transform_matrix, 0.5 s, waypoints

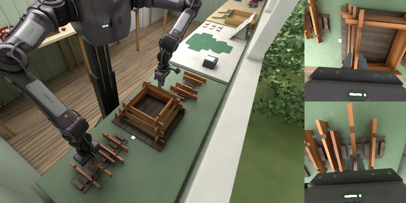R 456 -401 75, 0 0 -100, 24 -97 0, 9. L 382 145 213, 0 0 -100, 24 -97 0, 22. Base. Camera 854 -427 850, -47 50 -73, 69 72 5
right matrix: 0.970 0.243 0.003 0.456 0.243 -0.970 -0.001 -0.401 0.003 0.002 -1.000 0.075; gripper: 0.009
left matrix: 0.971 0.241 -0.001 0.382 0.241 -0.971 0.002 0.145 0.000 -0.002 -1.000 0.213; gripper: 0.022
base: 0.000 0.000 0.000

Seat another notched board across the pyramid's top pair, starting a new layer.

right matrix: 0.970 0.243 -0.003 0.448 0.243 -0.970 0.004 -0.320 -0.002 -0.005 -1.000 0.153; gripper: 0.000
left matrix: 0.970 0.242 0.000 0.397 0.242 -0.970 0.003 0.240 0.001 -0.003 -1.000 0.198
